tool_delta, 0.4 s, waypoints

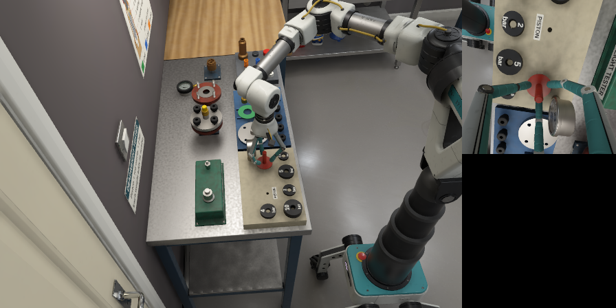R 49 1072 843, 0 100 0, -95 0 30, 36, tips 0 -24 199, 21 12 200, -21 12 200. Base. Camera 1145, -5 78 63, 100 6 0

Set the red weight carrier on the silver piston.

R500500500500500500485t500508501i493496500m507496500 B500500500
